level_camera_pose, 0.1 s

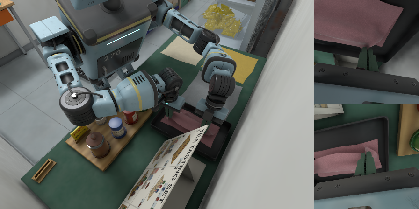R 27 668 471, 1 100 0, -86 0 51, 2. L 162 664 385, -21 93 -31, 83 0 -55, 2. Base. Camera 729, -3 78 62, 100 4 0
R507667368501600500414500551002 L540666346479593469583500445002 B500500500

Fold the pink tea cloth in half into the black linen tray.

R506669367501600500414500551000 L540668345480593469583500445000
